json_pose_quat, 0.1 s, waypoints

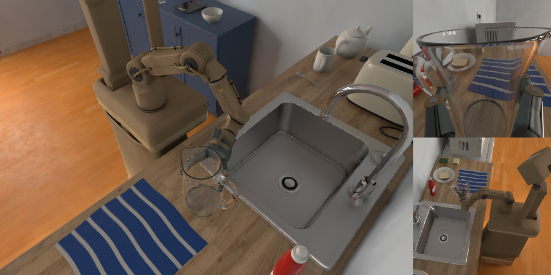R 460 -113 139, 30 -94 -14, -95 -30 0, 96, tips 0 -55 123, 10 54 124, -10 56 124. Camera 742 -354 724, -49 45 -75, 69 72 -1
{"arm": {"position": [0.460, -0.113, 0.139], "rotation": [0.388, 0.610, -0.446, 0.528], "gripper": 0.096, "thumb": [0.000, -0.055, 0.123], "index": [0.010, 0.054, 0.124], "middle": [-0.010, 0.056, 0.124]}}

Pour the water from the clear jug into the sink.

{"arm": {"position": [0.460, -0.114, 0.142], "rotation": [0.384, 0.610, -0.447, 0.529], "gripper": 0.081, "thumb": [0.000, -0.025, 0.125], "index": [0.010, 0.029, 0.126], "middle": [-0.010, 0.029, 0.127]}}
